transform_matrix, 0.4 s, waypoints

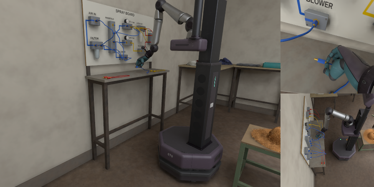R 521 141 824, 3 38 -92, 100 -7 0, 0, tips 17 35 106, 19 52 108, 7 45 63, -10 43 57, -22 41 51. Base. Camera -670 1207 996, 71 -66 -25, -67 -74 2
matrix: 0.070 0.997 0.026 0.521 0.922 -0.074 0.380 0.141 0.381 -0.003 -0.925 0.824; gripper: 0.000; thumb: 0.017 0.035 0.106; index: 0.019 0.052 0.108; middle: 0.007 0.045 0.063; ring: -0.010 0.043 0.057; little: -0.022 0.041 0.051
base: 0.000 0.000 0.000

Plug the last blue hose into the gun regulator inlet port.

matrix: 0.083 0.996 0.028 0.518 0.920 -0.088 0.381 0.148 0.382 -0.006 -0.924 0.824; thumb: 0.018 0.040 0.104; index: 0.020 0.047 0.105; little: -0.021 0.040 0.052
